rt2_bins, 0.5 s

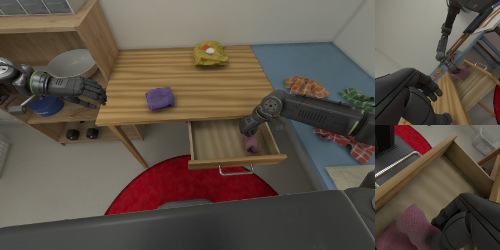R 407 -309 764, -1 -38 -92, 2 92 -38, 4, tips 12 23 105, 18 39 104, 4 40 106, -10 39 103, -23 40 92. L 451 245 982, 8 -43 -90, 5 90 -43, 31, tips 13 -18 104, 18 -61 105, 3 -61 105, -11 -61 102, -23 -63 91. Base. Head -6 57. Camera 122 -7 1332, 54 -5 -84, -10 -100 0

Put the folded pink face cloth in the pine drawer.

0 128 130 126 128 128 128 253 128 128 128 128 128 128 128 128 128 128 128 128 128 128 128 128 128 128 128 128 128 159 128 128 128 128 128 128 128 128 128 128 128 128 128 128 128 128 128 128 128 128
